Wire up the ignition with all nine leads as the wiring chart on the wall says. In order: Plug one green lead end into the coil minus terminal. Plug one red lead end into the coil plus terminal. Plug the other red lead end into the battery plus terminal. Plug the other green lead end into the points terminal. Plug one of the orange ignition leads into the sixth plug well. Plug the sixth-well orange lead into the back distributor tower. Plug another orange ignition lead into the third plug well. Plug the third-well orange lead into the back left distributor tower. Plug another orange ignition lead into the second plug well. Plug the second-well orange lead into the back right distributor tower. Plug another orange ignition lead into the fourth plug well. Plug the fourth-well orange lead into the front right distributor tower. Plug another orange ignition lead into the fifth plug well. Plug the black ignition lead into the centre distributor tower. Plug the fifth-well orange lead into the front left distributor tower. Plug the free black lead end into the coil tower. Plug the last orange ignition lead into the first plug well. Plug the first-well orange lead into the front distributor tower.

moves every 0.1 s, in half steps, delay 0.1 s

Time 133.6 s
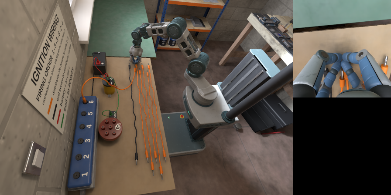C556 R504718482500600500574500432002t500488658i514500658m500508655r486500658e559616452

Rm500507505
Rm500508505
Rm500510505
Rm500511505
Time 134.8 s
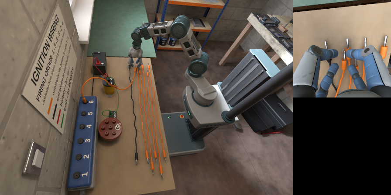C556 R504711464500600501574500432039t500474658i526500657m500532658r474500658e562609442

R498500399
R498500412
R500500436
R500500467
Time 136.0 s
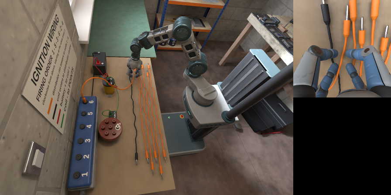C556 R503714443500600500572500430034t500474658i526500657m500527657r474500658e560606433

R500518500
R500518500
R500514500
hold
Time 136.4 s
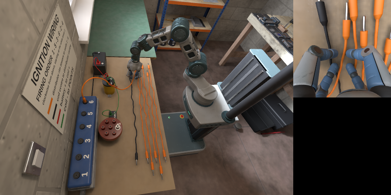C556 R503718443500600500571500430034t500474658i526500657m500527657r474500658e559608433

hold
hold
R499502502
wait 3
R503500517
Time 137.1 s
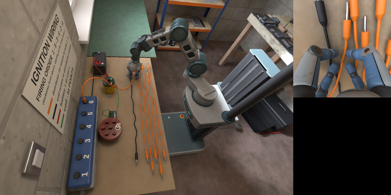C556 R503719443500600500572500430034t500474657i526500657m500527657r474500657e558608433

R505498536m500499500
R505498549
R503498548
R502500546
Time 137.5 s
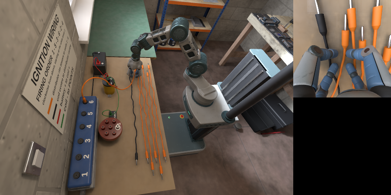C556 R504719450500600500572500430033t500474658i526500657m500526657r474500657e559609438

R502500543
R500502527
R499504511
R500504500500500500500
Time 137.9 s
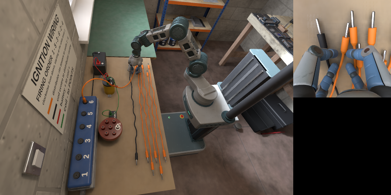C556 R504719457500600500571500430033t500474658i526500657m500526657r474500657e559610440

hold
hold
R500500500t500496500i505500501m500504500r496500500
R500498500500502500500t500495500i506500501m500505500r495500500
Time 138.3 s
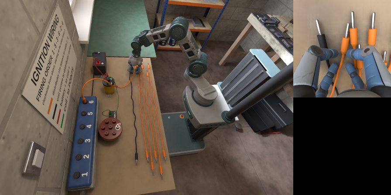C556 R504719457500600500571500430033t500474657i526500657m500526657r474500657e559610440

R500498500500506500500i506500501m500504500r497500500
R501498498500512500500t500499500i505500500
R501500498500514500500i503500500
R502500501500514500500t500501500i499500500
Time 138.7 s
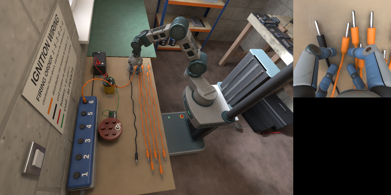C556 R504719457500600500567500426042t500469657i532500658m500530657r470500657e559610440

R503500508500512500500
R504500515500510500500i497500500m500499500
R505500527
R504500533500502500500
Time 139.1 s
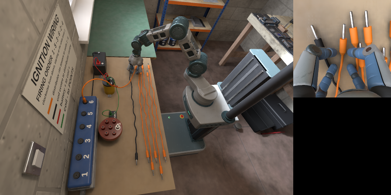C556 R505719459500600500561500421041t500470657i529500658m500530657r470500657e560610442

R504502524
R502504510i501500500
Ri502500500
Ri503500501
